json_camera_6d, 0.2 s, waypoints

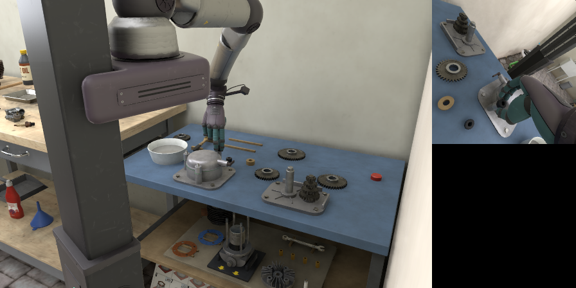R 12 4 1253, 2 92 38, -6 38 -92, 23, tips 13 27 125, 24 65 125, 5 66 125, -10 43 56, -22 42 51. Base. Camera 572, -1 -92 -38
{"arm": {"position": [0.012, 0.004, 1.253], "rotation": [0.998, 0.007, -0.061, -0.059, 0.384, -0.921], "gripper": 0.023, "thumb": [0.013, 0.027, 0.125], "index": [0.024, 0.065, 0.125], "middle": [0.005, 0.066, 0.125], "ring": [-0.010, 0.043, 0.056], "little": [-0.022, 0.042, 0.051]}, "base": [0.000, 0.000, 0.000]}

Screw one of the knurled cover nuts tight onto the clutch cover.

{"arm": {"position": [0.010, 0.004, 1.254], "rotation": [0.657, -0.297, 0.693, 0.754, 0.242, -0.611], "gripper": 0.027, "thumb": [0.015, 0.025, 0.125], "index": [0.023, 0.068, 0.125], "middle": [0.006, 0.067, 0.125], "ring": [-0.010, 0.041, 0.065], "little": [-0.021, 0.039, 0.058]}, "base": [0.000, 0.001, 0.000]}
